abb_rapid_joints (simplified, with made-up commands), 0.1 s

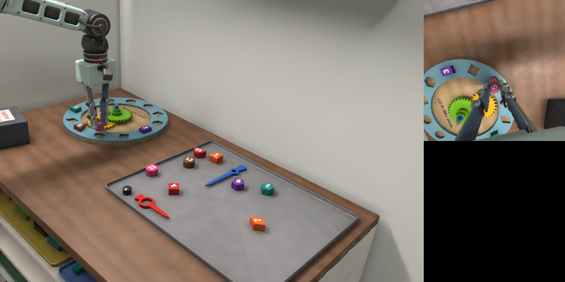R joints -46 69 -58 69 57 70 82, 624 187 70, 0 -1 -100, -100 5 0, 24. Torso joints 321. Base. Camera -129 -754 639, 72 51 -46, 61 -79 8
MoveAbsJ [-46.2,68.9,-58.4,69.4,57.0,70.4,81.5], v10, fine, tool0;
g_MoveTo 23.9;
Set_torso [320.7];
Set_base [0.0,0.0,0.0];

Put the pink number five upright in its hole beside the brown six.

MoveAbsJ [-46.2,68.9,-58.3,69.5,57.1,70.3,81.5], v10, fine, tool0;
g_MoveTo 0.0;
Set_base [-0.1,0.2,0.0];
